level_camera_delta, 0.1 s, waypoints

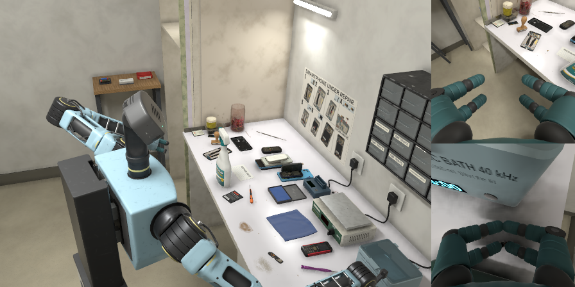R 506 1081 830, 40 88 26, 54 0 -84, 0, tips 19 -7 108, 19 7 108, -19 10 109, -19 -10 109. L -258 917 1553, 31 66 68, 91 0 -41, 53, tips 19 34 117, 19 -34 117, -19 -35 117, -19 34 117. Base. Camera 1087, 0 50 87, 100 0 0

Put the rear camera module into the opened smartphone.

R499471500500500500500t500500500i500499499m500498499r500503499 L499500501499499500499t500500500i500500500m500500500r500501500 B500499501
